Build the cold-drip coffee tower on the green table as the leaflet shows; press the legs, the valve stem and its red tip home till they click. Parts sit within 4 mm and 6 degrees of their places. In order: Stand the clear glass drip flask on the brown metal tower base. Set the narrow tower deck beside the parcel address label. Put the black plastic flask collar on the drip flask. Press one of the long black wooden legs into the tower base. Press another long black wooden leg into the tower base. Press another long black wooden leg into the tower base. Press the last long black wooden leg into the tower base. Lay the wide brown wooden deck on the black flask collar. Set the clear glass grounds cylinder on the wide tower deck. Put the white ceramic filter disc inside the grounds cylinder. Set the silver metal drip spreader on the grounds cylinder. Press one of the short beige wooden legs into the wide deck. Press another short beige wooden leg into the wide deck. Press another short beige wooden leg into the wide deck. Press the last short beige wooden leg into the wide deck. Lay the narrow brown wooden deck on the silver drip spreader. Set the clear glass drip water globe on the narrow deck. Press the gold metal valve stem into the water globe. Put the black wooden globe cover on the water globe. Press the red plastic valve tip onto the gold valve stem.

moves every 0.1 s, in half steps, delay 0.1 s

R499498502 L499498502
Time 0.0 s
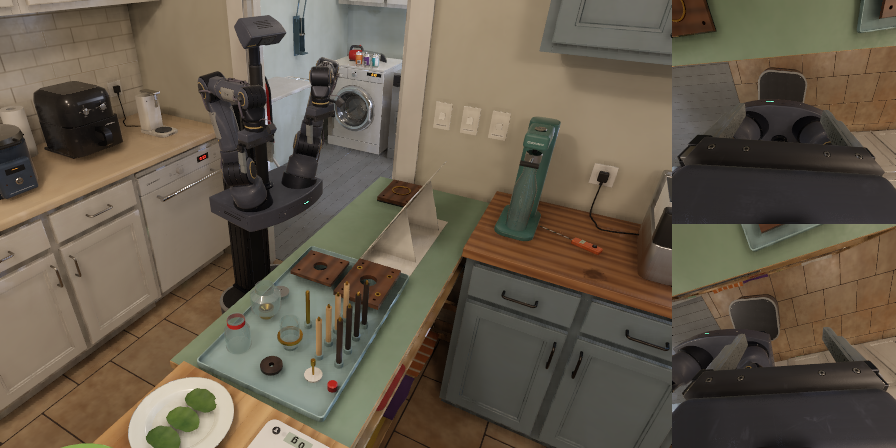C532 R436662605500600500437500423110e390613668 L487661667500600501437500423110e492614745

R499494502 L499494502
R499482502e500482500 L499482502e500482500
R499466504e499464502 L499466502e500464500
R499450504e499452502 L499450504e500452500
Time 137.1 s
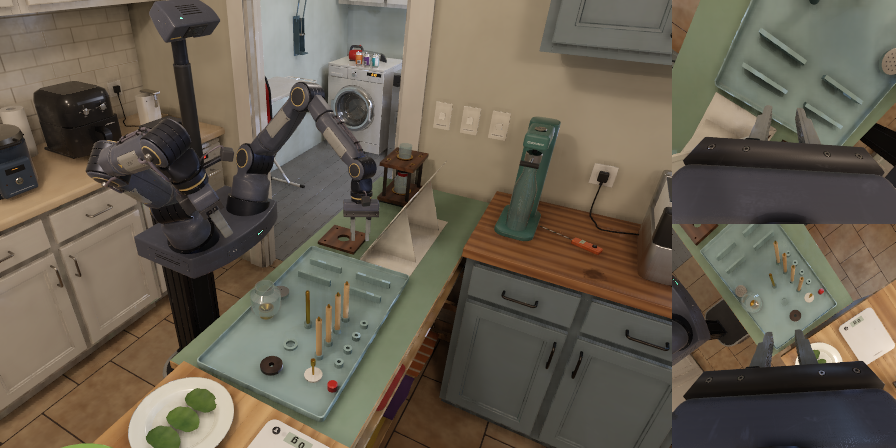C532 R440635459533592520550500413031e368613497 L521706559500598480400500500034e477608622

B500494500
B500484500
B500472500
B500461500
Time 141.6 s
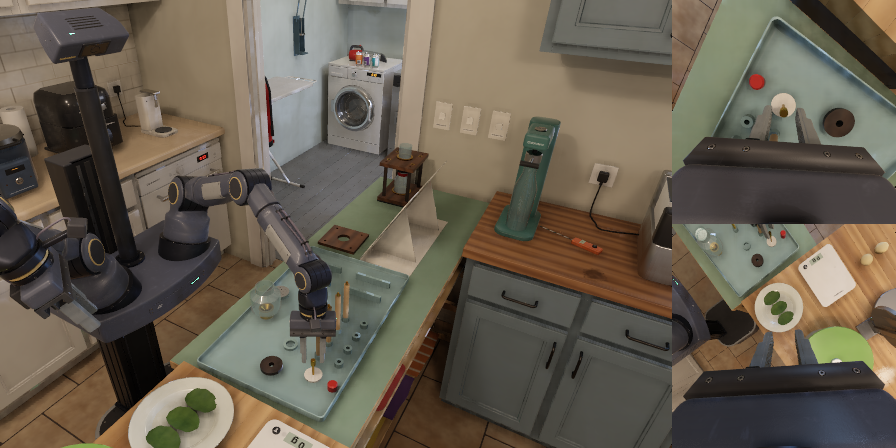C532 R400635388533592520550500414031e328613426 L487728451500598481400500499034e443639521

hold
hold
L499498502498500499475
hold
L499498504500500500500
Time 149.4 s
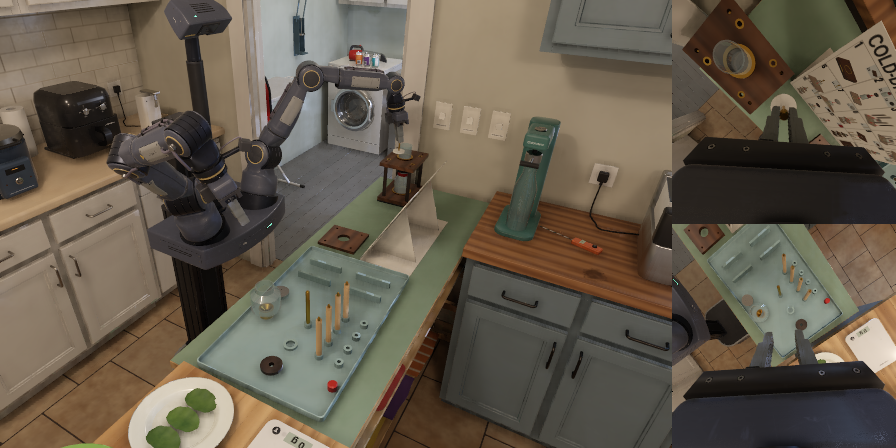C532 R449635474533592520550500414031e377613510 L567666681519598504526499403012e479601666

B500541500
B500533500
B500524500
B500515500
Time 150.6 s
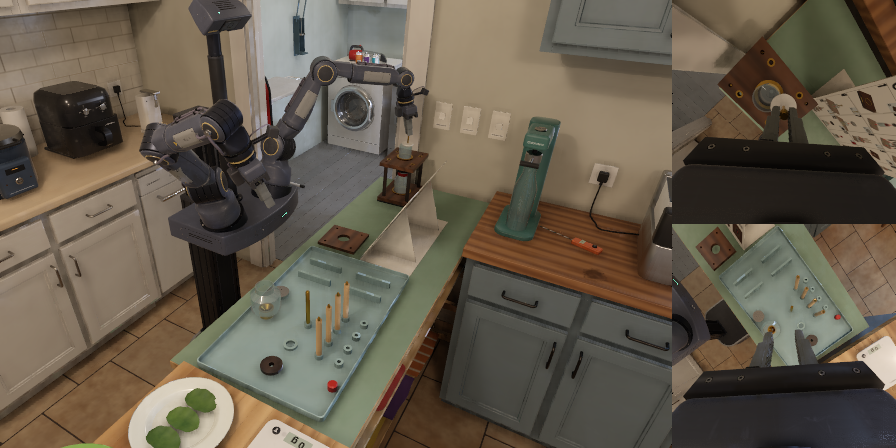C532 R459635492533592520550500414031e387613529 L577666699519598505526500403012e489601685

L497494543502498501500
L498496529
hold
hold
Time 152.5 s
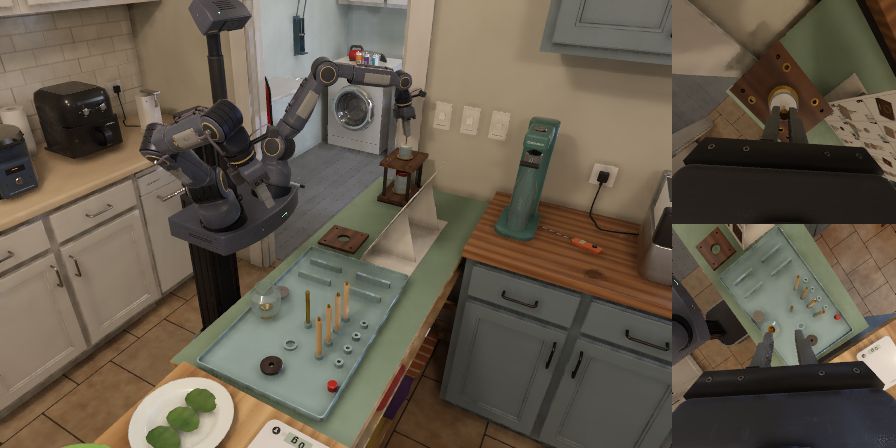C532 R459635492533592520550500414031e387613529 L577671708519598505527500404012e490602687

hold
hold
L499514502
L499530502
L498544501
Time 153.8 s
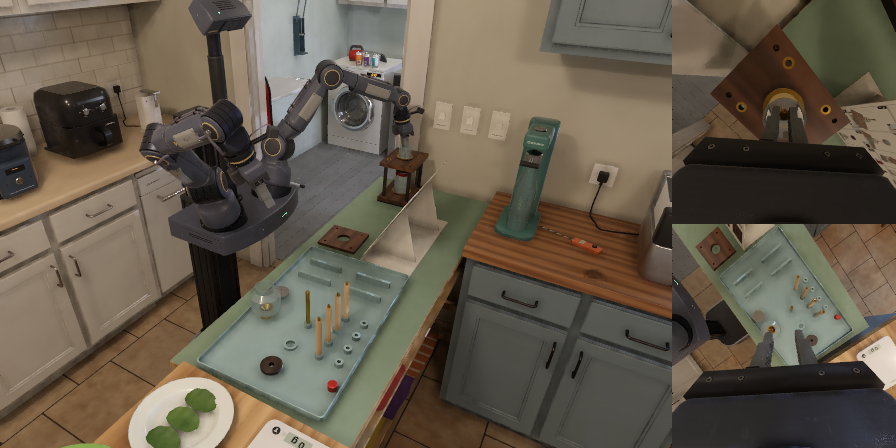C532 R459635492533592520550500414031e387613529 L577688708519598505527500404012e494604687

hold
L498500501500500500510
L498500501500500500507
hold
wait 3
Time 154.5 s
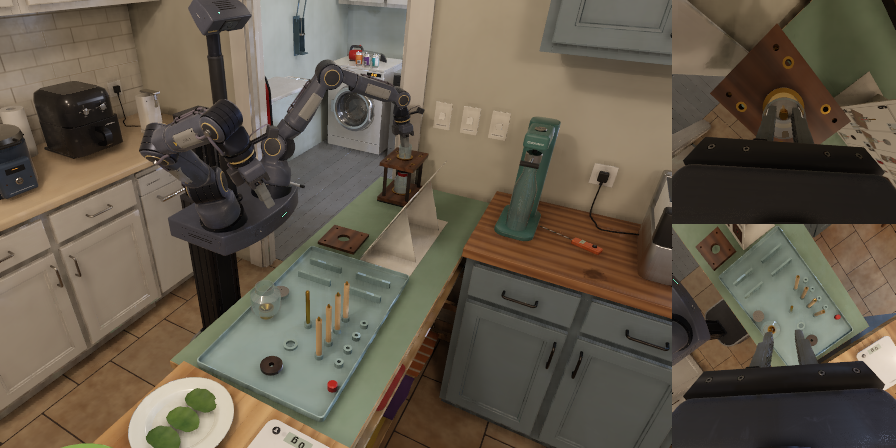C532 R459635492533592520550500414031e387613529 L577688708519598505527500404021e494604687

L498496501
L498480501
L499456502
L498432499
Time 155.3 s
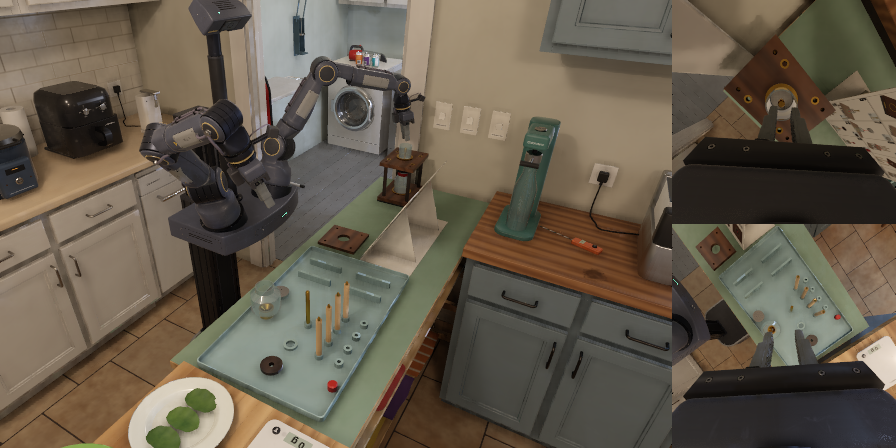C532 R459635492533592520550500414031e387613529 L575674705520598505525500403019e488600687

L435518405501516498540
L433522403501516498537
L435522405499516498500
L433520405499518498500
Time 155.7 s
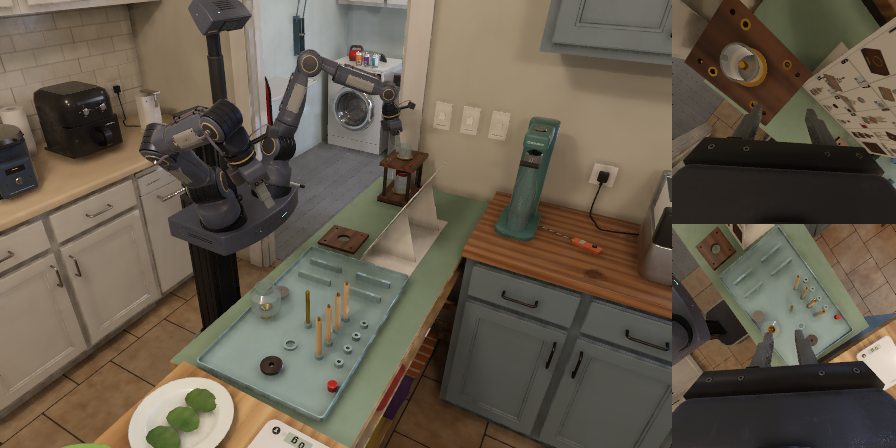C532 R459635492533592520550500414031e387613529 L562677686522598503514500401070e475594689

L434520407499518498500
L434520407501516498500
L434520407501516498500
L433520405499516498500
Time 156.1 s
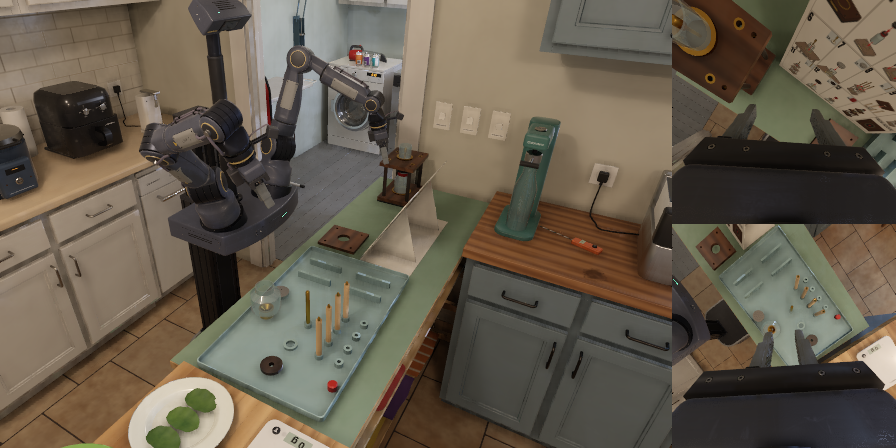C532 R459635492533592520550500414031e387613529 L549682666524597501502500400078e468592692

L432520407499516498500
L434522409499516498500
L435522405499518498500
L436520408499516498500
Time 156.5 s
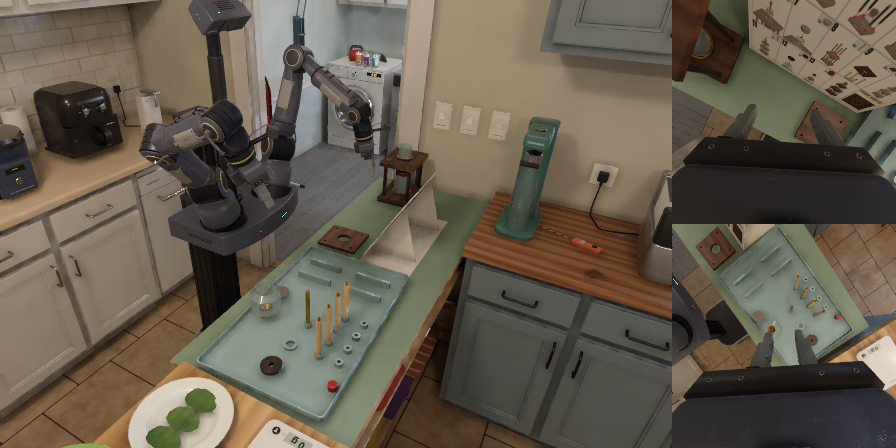C532 R459635492533592520550500414031e387613529 L536686647526596498490500400078e466592691

L435520405499516498500e502494455
L434520407498516499500e500496448
L434520407498518499500
L434520409499516498500
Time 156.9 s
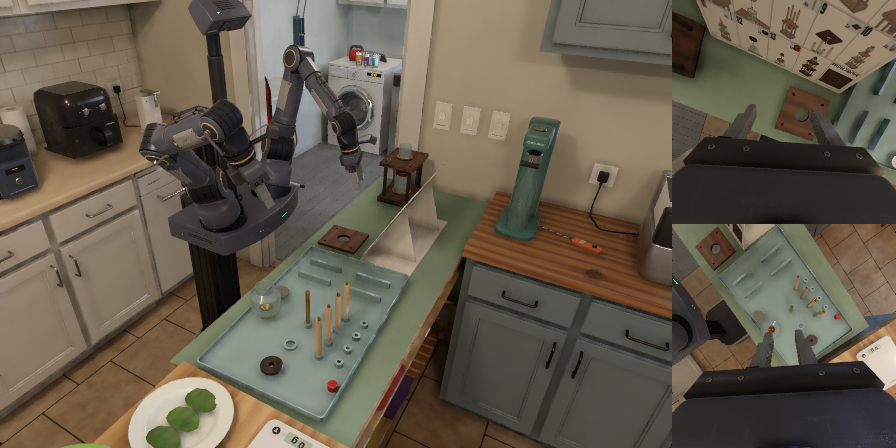C532 R459635492533592520550500414031e387613529 L525690629528596495480500402078e466591682

L434520407499516498500
L434520409499516498500
L436520408499518498500
L434520407499518498500
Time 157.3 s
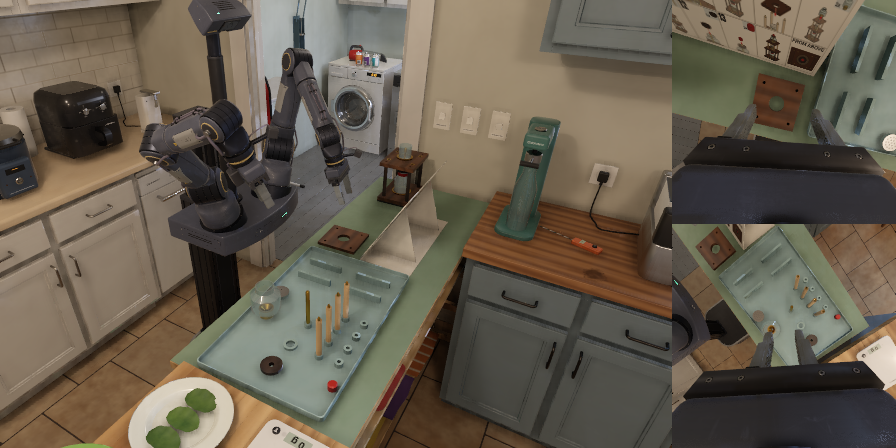C532 R459635492533592520550500414031e387614529 L510695607528595491468501405078e466591669

L434520407498516499500
L434520407496516499500
R499498504 L434520407497516497500
L434520409497518497500
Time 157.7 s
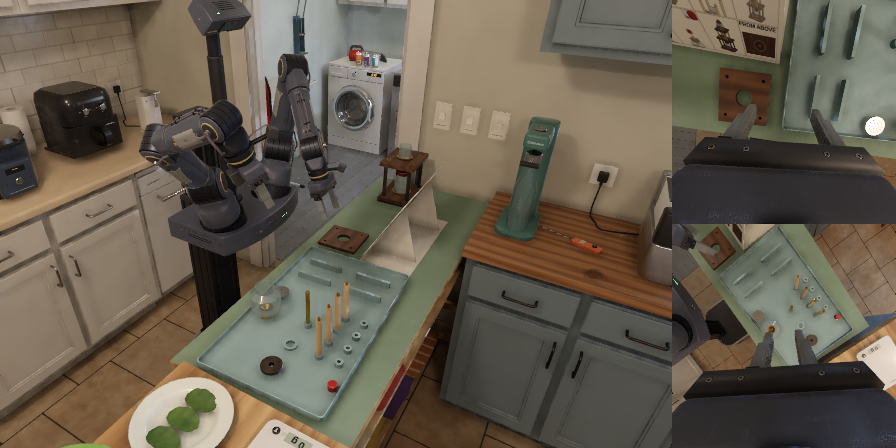C532 R459635492533592520550500414031e387614529 L496699588529595487457500410078e463593653

L432520407499518498500
L434520407498516499500
L435520405496516499500
L435520405497518497500
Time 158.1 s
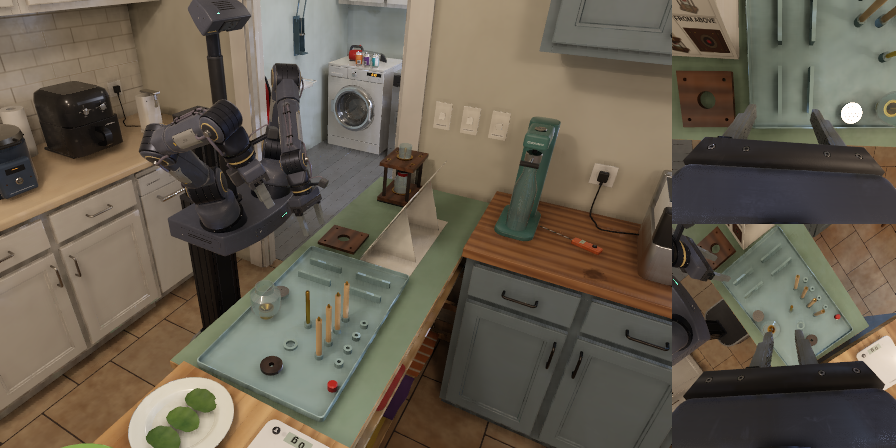C532 R459635491533592520550500414031e387614529 L483704568528594483447501415078e458598638

L434520407497518497500
L432520407497516497500
L434520407496516499500
L437524412498516499500
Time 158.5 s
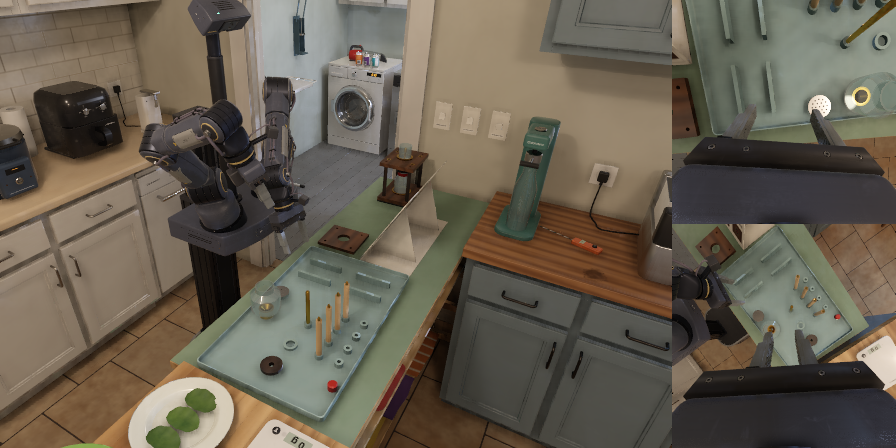C532 R459635492533592520550500414031e387614529 L470708548528594478437501422078e452606624

L444536418498516499500
L461566446
L483590479496504499500
L496586499
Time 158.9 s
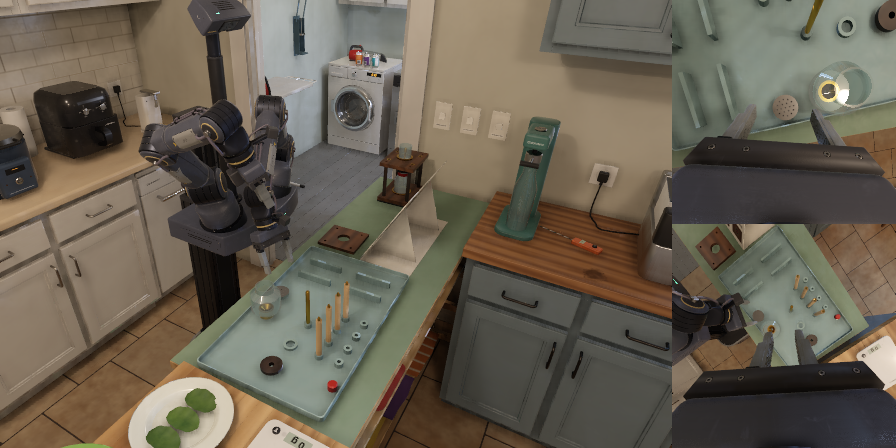C532 R459635491533592520550500414031e387613529 L459715533526593475430500429078e447618612

L501564504
L501532504
L501512504500500500500
hold
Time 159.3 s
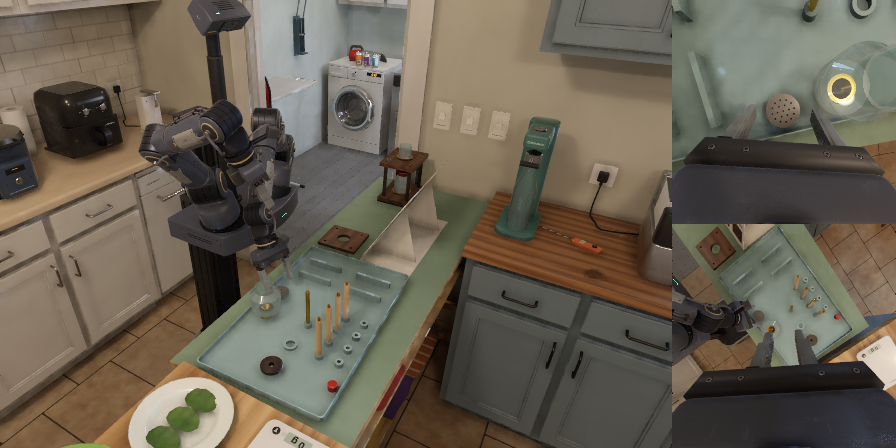C532 R459635492533592520550500414031e387613529 L458731531526593474430500429078e445625607

hold
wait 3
L501496502
hold
hold
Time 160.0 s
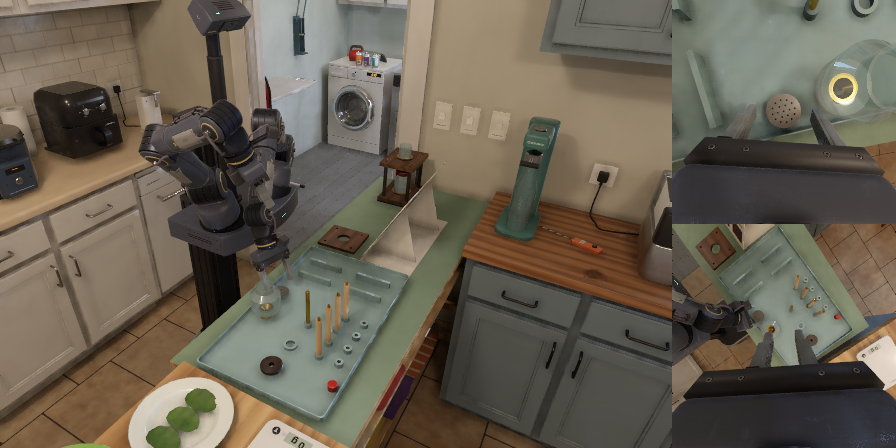C532 R459635492533592520550500414031e387614529 L458731531526593474430500429078e445625606

hold
L500518500
L502536499
L502542501
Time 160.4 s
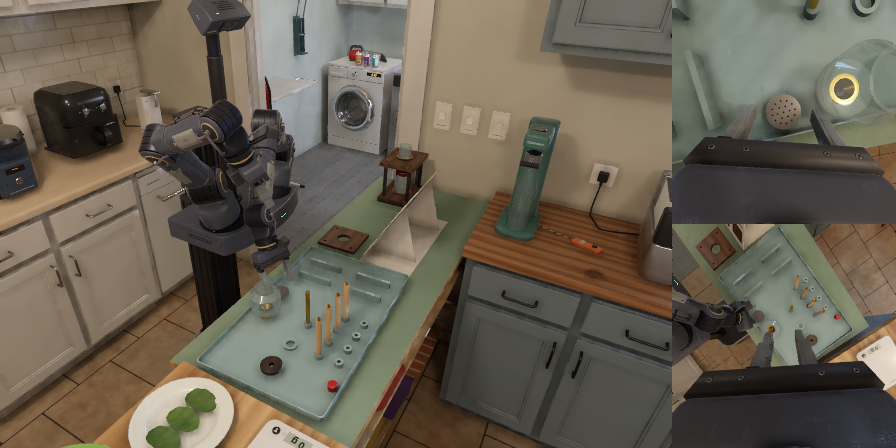C532 R459635492533592520550500414031e387613529 L459733531526593474430500429078e445626606

L501534502
L499520502
hold
L499498502
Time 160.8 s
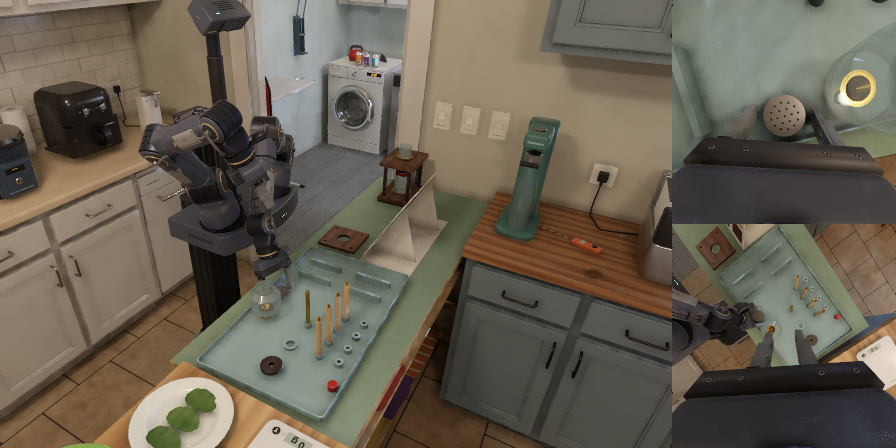C532 R459635492533592520550500414031e387614529 L459740531526593474430500429078e444630603

L499498504498500499473
L499498504
L499498502500500500500
hold
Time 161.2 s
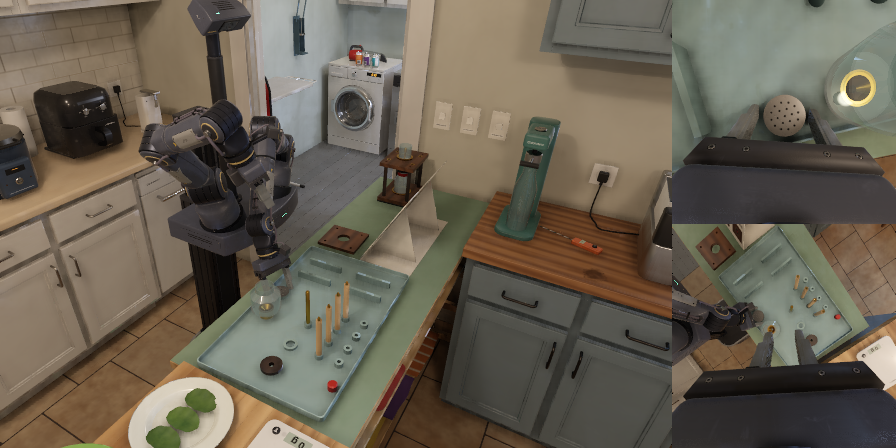C532 R459635492533592520550500414031e387613529 L459739531526593473430500429064e444630603

hold
hold
L499498504500500500494
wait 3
R513508512500506500500 L499476502
R533520524500514500505 L499450502
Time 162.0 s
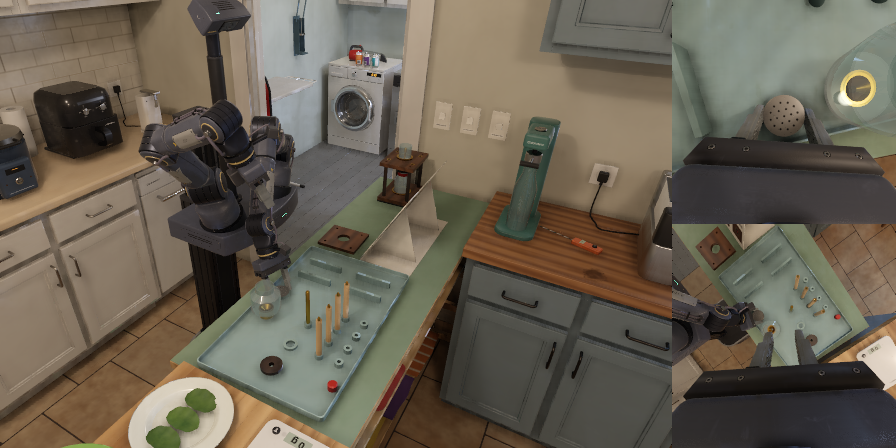C532 R459635492533592520550500414031e387614529 L459739531526593474430500429057e444630603

R556536538500522500500 L499416502
R568546546498526499500 L500400506
R577554550498530501500 L511394520500496500500
R581554551500532500500 L524406542500494500500
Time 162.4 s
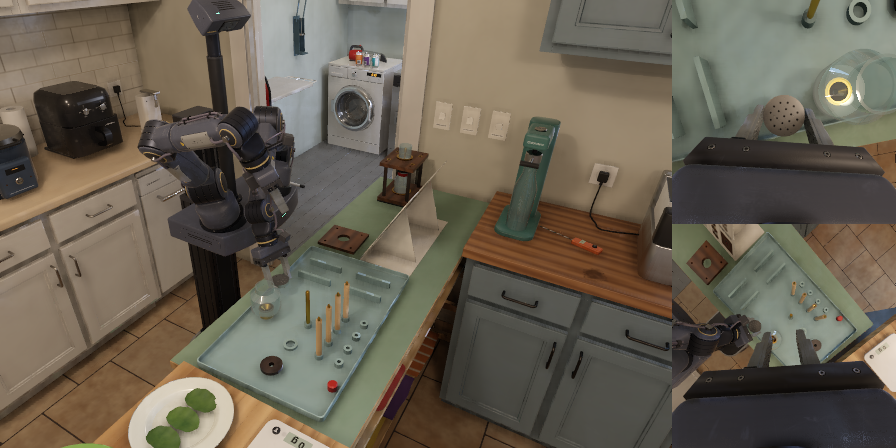C532 R469642497535592515538500408036e387611531 L459725531526593474430500429057e446622609

R583552552500532500500 L544432566500490500500e526438557
R581554551500532500500 L557454586500486500500e527442561
R583554554498534499500 L565466597501482498500e524448563
R581556551498534499500 L564468599501482498500e521452566
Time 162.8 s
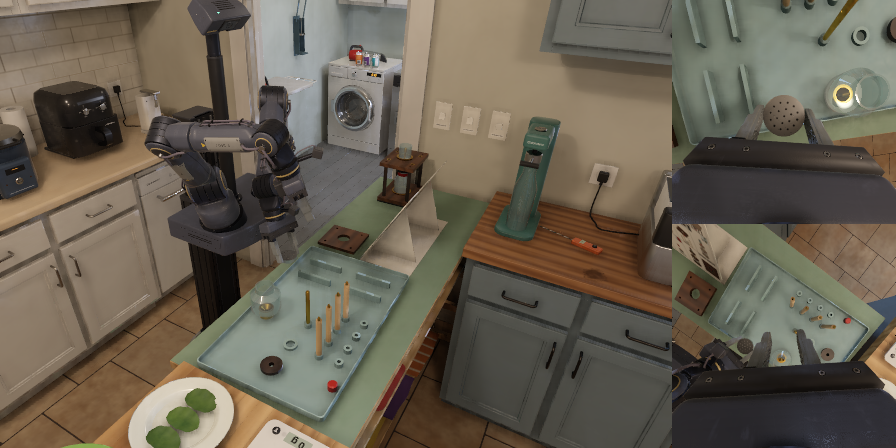C532 R484652506537593508520501402036e392610532 L465711540527593475433500426057e450609621

R581554553498532499500 L564468599500484500500
R579554551500532500500 L563468596502484501500
R581554551500532500500e574518493 L565468597502484501500
R577552550500530500500e576520496 L564470599500482500500
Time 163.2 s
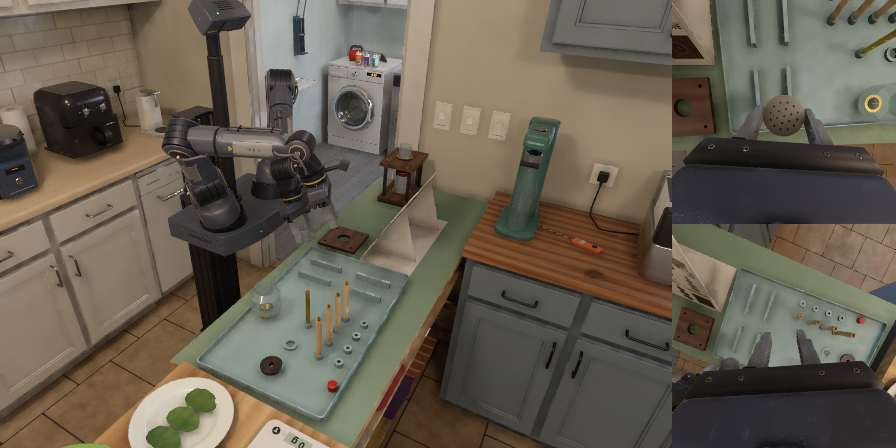C532 R502665517537593498494500400036e403611531 L480704562531593478443500418057e455599635

R563542542498524499500e566516502 L564472599500482500500
R543528531498518499500 L562470598501484498500
R522514517500510500500 L564472599502484499500
L563472596500484500500
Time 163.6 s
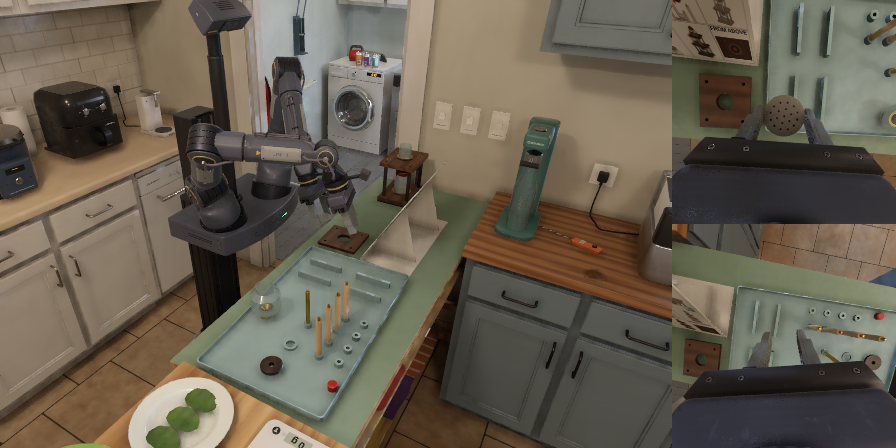C532 R515675526536593491476500403036e416614531 L493698582533593482454500411057e459593651

L564474599500482500500
L564474599500482500500
L564474599502484501500
L563474596501484498500
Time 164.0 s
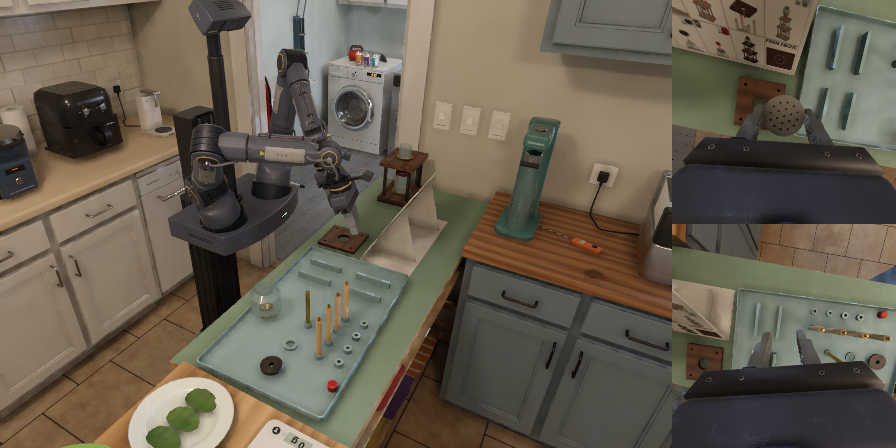C532 R516675526535593491475500403036e417615531 L506693601534593486465499407057e462590667

L564476599501484498500
L562478598501482498500
L563478596500482500500
L564478599500482500500
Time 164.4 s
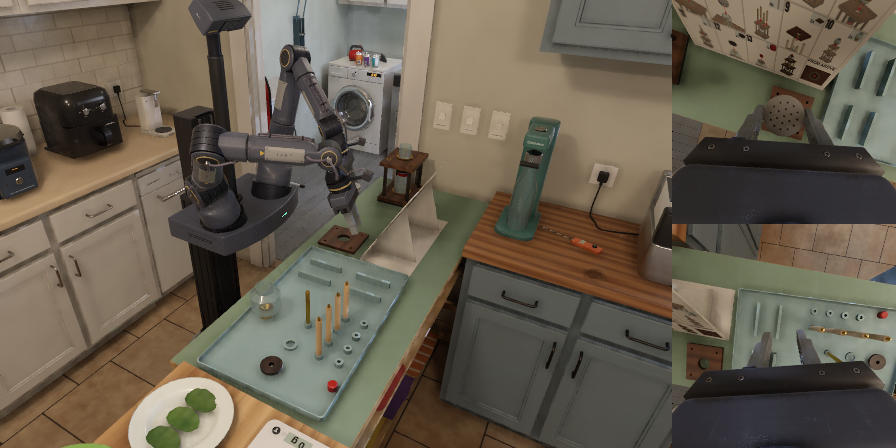C532 R516675526536593491475500403036e417615531 L518689619536593490474499404057e463590682

L564478599500484500500
L564480599502484499500
L565480597502484499500
L564480599501482498500
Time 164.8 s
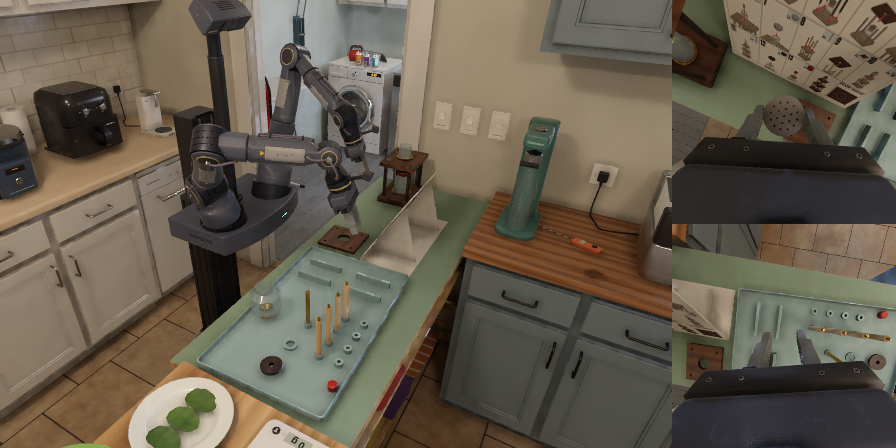C532 R516675526536593491475500403036e417615531 L533684641537593495487499401057e462591693

L566480601500482500500
L562482598500484500500
L563484596501484498500
L563484596501482498500
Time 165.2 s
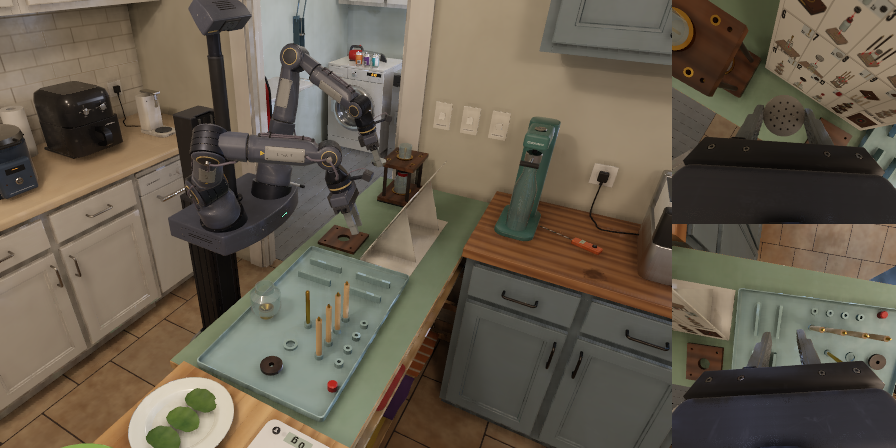C532 R516675526536593491475500403036e417615531 L545681659537593499497500400057e462592696

L564484599501482498500
L564486599500484500500
L566486601500484500500
L566486601502482501500
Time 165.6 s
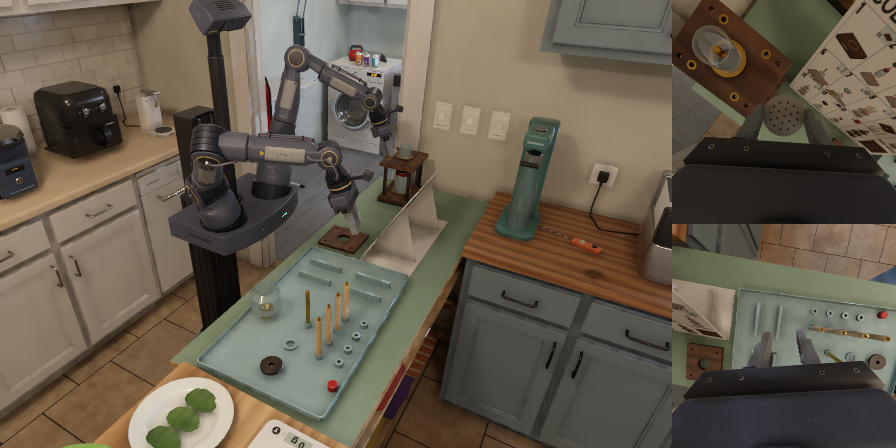C532 R517675526536593491475500403036e417615531 L559678681537593503510499401057e466592693

L561486596502482499500
L559488595501484498500
L549490580501486498500
R498498501 L536494558501490498500
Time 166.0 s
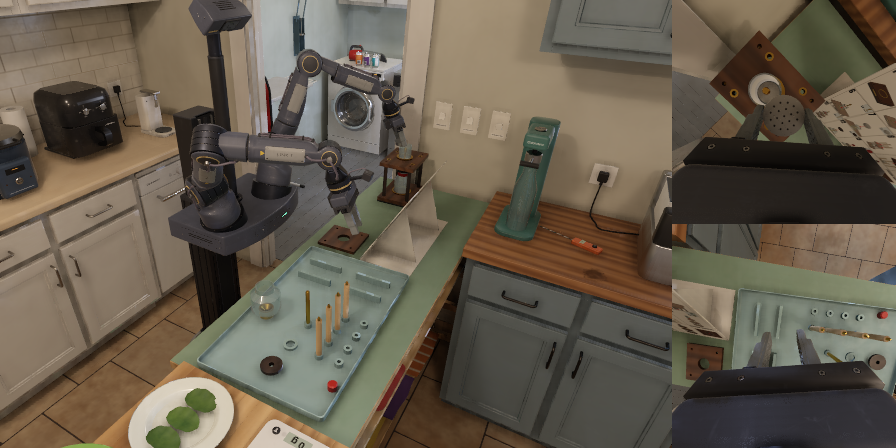C532 R517675526536593491475500403036e417615531 L572675701536593508522500402057e477595688

L517496528
L503496511
hold
hold
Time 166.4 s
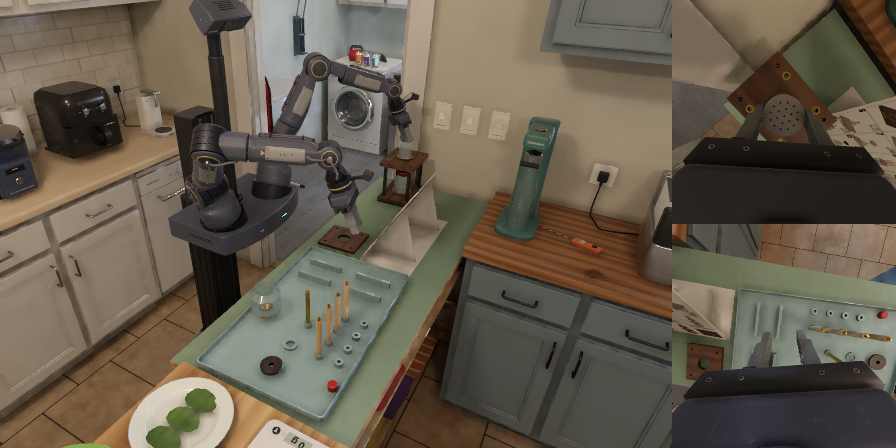C532 R517675526535593491475500403036e417615531 L577675709536593510526500404057e482597688

hold
hold
L497498497
R497500497
hold
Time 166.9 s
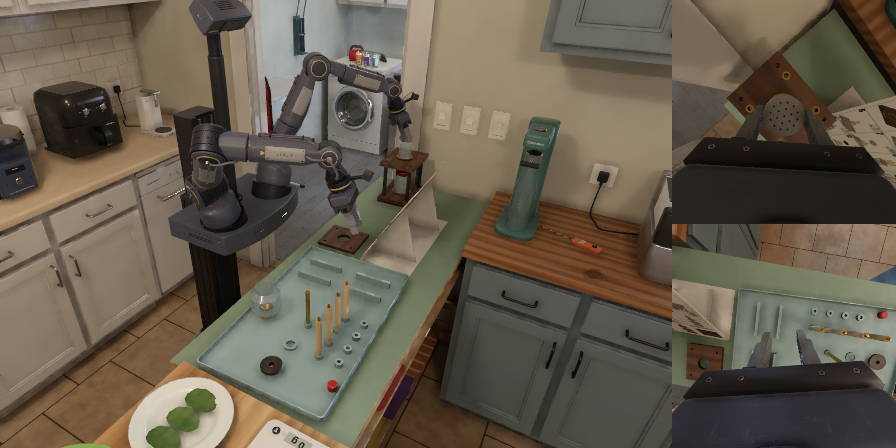C532 R517675526535593491475500403036e417615531 L577675708536593510526500404057e482597688

hold
R498498501
hold
L498504499
L498516499
L498524499
